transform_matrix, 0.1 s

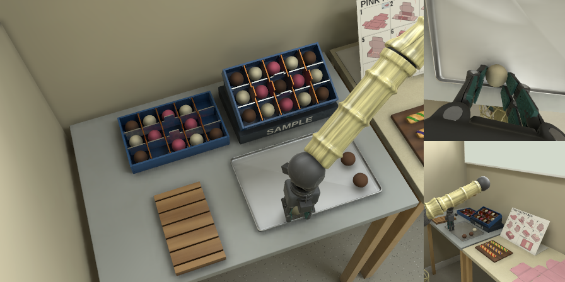R 545 -116 892, 1 0 -100, -61 -79 0, 39. Base. Camera 289 387 2100, 41 -35 -84, -72 -69 -6
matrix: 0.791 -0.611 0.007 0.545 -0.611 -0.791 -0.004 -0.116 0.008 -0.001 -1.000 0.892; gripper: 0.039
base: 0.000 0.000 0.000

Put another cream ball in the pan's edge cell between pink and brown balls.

matrix: 0.791 -0.611 0.009 0.545 -0.611 -0.791 -0.004 -0.117 0.009 -0.002 -1.000 0.896; gripper: 0.038
